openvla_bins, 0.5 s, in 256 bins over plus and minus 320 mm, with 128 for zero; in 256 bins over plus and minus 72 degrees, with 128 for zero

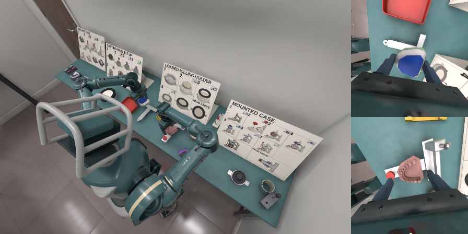R -35 68 1004, 12 54 84, 63 -69 36, 90. L -225 -107 1076, 12 54 84, 57 -72 38, 71. Base. Camera 947, -11 -54 -83

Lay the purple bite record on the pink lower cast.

141 147 101 136 169 192 208 128 128 128 128 128 128 132 128 128 128
